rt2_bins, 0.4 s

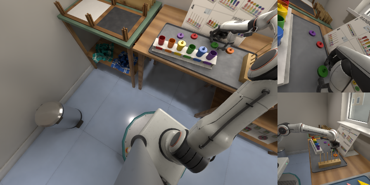R 763 138 10, 0 0 -100, 40 92 0, 34, tips 22 28 161, 22 105 163, 8 62 105, -14 57 93, -31 56 85. Base. Camera -14 192 550, 28 23 -93, 63 -78 0

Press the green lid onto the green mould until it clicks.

0 128 128 123 128 128 128 235 130 134 125 129 122 125 128 128 126 128 128 127 129 128 126 128 128 128
